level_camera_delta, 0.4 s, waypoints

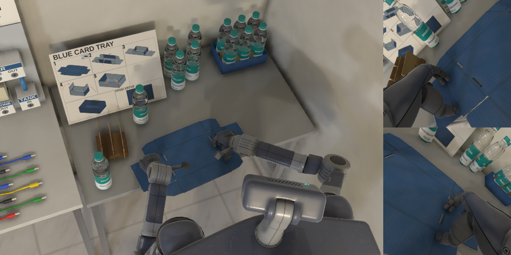R 226 1617 945, 0 100 0, -46 -1 89, 57, tips 14 11 124, 24 83 125, 6 83 126, -10 40 66, -21 39 60. L -31 1617 840, 0 100 0, 30 0 -96, 58, tips 15 -11 125, 24 -84 126, 6 -83 126, -10 -40 66, -21 -40 60. Base. Camera 1635, 6 84 54, 100 -7 0

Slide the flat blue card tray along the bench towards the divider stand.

R501492540499500499501t500500500i500500500m500501500r500500500l500500500 L509495533500490500499t500500500i499501500m499499500r500500500l500500500 B500500500
